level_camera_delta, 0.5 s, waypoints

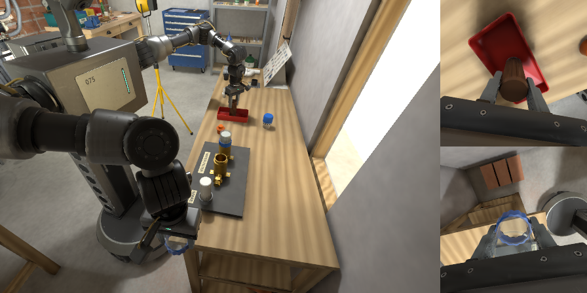R -83 475 202, 0 100 0, -99 0 16, 58. L 102 599 1069, 0 100 0, -78 0 -62, 42. Base. Camera 692, 2 66 75, 100 -4 0

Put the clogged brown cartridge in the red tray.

R500500500500500500489 L500497500500500500520 B500500500
